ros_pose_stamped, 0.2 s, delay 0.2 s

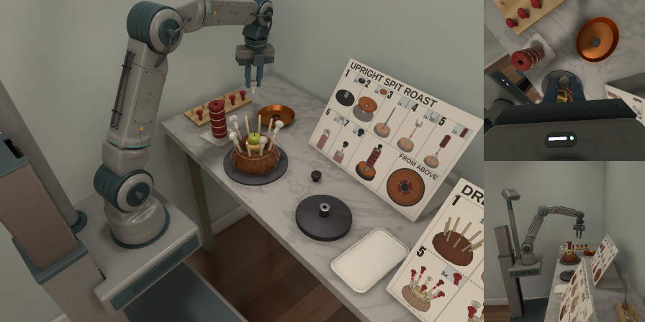R 575 51 201, -10 5 -99, 87 -48 -11, 24. Base. Camera -141 -687 786, 49 56 -67, 71 -70 -7
pose: {position: {x: 0.5754, y: 0.0513, z: 0.2009}, orientation: {x: -0.860, y: -0.507, z: 0.031, w: 0.045}}
gripper: {position: 0.0239}
base: {forward: 0.0000, left: 0.0000, turn_left: 0.000}

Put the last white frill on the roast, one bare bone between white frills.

pose: {position: {x: 0.5382, y: -0.0149, z: 0.1899}, orientation: {x: -0.871, y: -0.486, z: 0.057, w: 0.042}}
gripper: {position: 0.0200}
base: {forward: 0.0001, left: 0.0000, turn_left: 0.001}
